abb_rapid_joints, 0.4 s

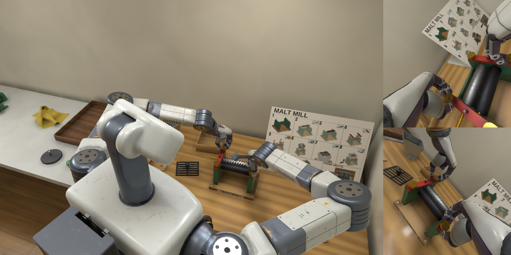R joints 90 32 -107 98 62 -43 45, 585 -41 873, -1 0 -100, 81 58 -1, 17, tips 14 31 124, 23 64 125, 6 63 125, -10 42 56, -22 41 51. L joints 86 38 -101 93 56 -51 54, 638 132 875, 0 0 -100, -97 26 0, 17, tips 15 -31 124, 24 -63 126, 5 -63 125, -10 -43 56, -22 -42 51. Torso joints 667. Base. Camera -201 -365 1780, 61 49 -63, 60 -80 -3
T_ROB_R: MoveAbsJ [90.5,31.6,-107.4,97.9,61.7,-43.4,45.3], vmax, fine, tool0;
T_ROB_R: g_MoveTo 17.4;
T_ROB_R: Set_thumb [14.0,30.7,123.9];
T_ROB_R: Set_index [23.4,63.6,124.8];
T_ROB_R: Set_middle [5.7,62.7,125.4];
T_ROB_R: Set_ring [-10.0,42.0,56.1];
T_ROB_R: Set_little [-21.7,41.5,50.8];
T_ROB_L: MoveAbsJ [85.9,38.2,-100.7,93.1,56.1,-51.4,54.3], vmax, fine, tool0;
T_ROB_L: g_MoveTo 17.1;
T_ROB_L: Set_thumb [15.5,-30.6,124.0];
T_ROB_L: Set_index [23.7,-62.7,125.9];
T_ROB_L: Set_middle [5.2,-62.7,125.0];
T_ROB_L: Set_ring [-9.9,-43.2,55.9];
T_ROB_L: Set_little [-21.9,-42.0,51.1];
Set_torso [666.8];
Set_base [0.0,0.0,0.0];

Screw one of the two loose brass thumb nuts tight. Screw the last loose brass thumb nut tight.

T_ROB_R: MoveAbsJ [87.8,25.9,-104.2,100.2,47.3,-67.4,84.7], vmax, fine, tool0;
T_ROB_R: g_MoveTo 3.0;
T_ROB_R: Set_thumb [17.1,49.4,118.0];
T_ROB_R: Set_index [21.9,54.8,122.0];
T_ROB_R: Set_middle [5.6,53.4,121.8];
T_ROB_R: Set_ring [-10.5,41.5,56.7];
T_ROB_R: Set_little [-21.0,40.6,51.4];
T_ROB_L: MoveAbsJ [85.5,39.5,-99.8,84.2,89.4,-40.3,-2.7], vmax, fine, tool0;
T_ROB_L: g_MoveTo 2.6;
T_ROB_L: Set_thumb [16.0,-48.7,118.0];
T_ROB_L: Set_index [21.8,-51.0,122.6];
T_ROB_L: Set_middle [6.2,-55.6,122.1];
T_ROB_L: Set_ring [-10.0,-43.4,55.7];
T_ROB_L: Set_little [-21.6,-42.0,51.2];
Set_base [0.0,0.1,0.0];
